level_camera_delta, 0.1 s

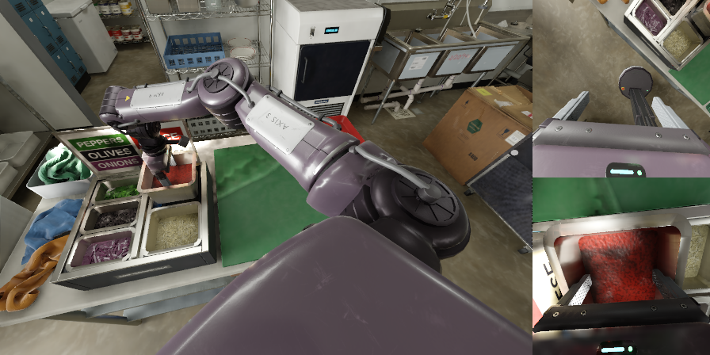R -322 536 432, 0 100 0, 21 0 -98, 106. L -397 195 -49, 0 100 0, 68 0 73, 110. Base. Head -47 52. Camera 730, 0 79 62, 100 0 0

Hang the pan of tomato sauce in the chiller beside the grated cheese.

R494542501501500501504 L500500500 B500500500
